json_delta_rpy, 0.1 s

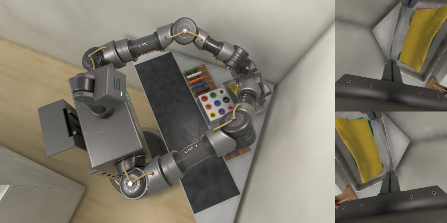R 730 -79 925, 43 0 -90, 90 0 43, 2. L 731 54 923, 43 0 -90, -90 0 -43, 2. Base. Camera 188 -351 1969, 8 35 -93, 93 -37 -6

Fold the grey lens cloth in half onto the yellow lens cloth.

{"right": {"position": {"x": -3.6, "y": 0.0, "z": -4.4}, "rotation": {"roll": 0.0, "pitch": 0.8, "yaw": 0.0}, "grip": 0.04}, "left": {"position": {"x": -3.9, "y": -0.1, "z": -4.3}, "rotation": {"roll": 0.1, "pitch": 0.9, "yaw": 0.1}, "grip": 0.04}}
